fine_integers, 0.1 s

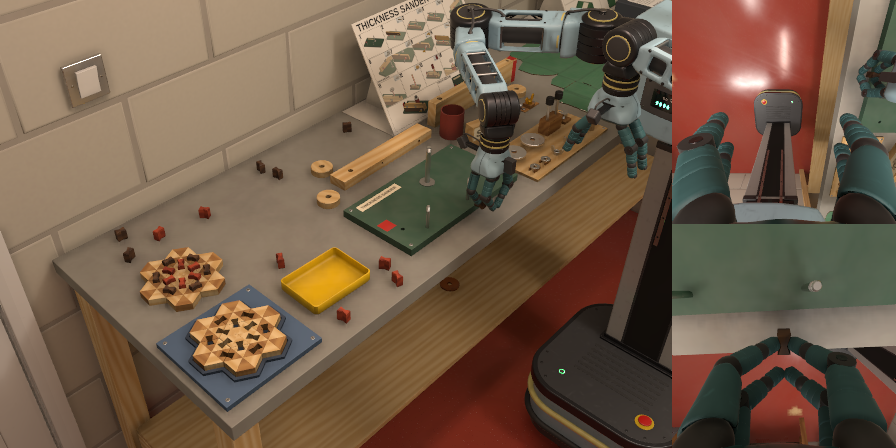R 401 -254 65, 0 1 -100, -100 4 0, 5, tips 19 -10 131, 19 11 131, -19 7 130, -19 -7 130. L 345 -51 245, 0 0 -100, 0 -100 0, 112, tips 19 66 131, 19 -66 131, -19 -66 131, -19 66 131. Base. Camera 1499 451 1001, -54 -58 -61, -72 70 -3
40081,-25395,6544,-21775,22552,67,514,1866,-1045,13126,1857,1088,13123,-1857,734,12970,-1857,-709,12982,34467,-5077,24481,-31397,0,39,11170,1857,6612,13103,1857,-6615,13101,-1857,-6615,13101,-1857,6615,13100,0,0,0

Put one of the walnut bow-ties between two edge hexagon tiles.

41203,-28569,10532,-23408,20911,-26,0,1866,-783,13017,1857,739,13023,-1857,672,13005,-1857,-649,13017,34460,-5071,24488,-31396,-1,47,11170,1857,6612,13103,1857,-6615,13100,-1857,-6615,13101,-1857,6615,13100,-22,-1,0
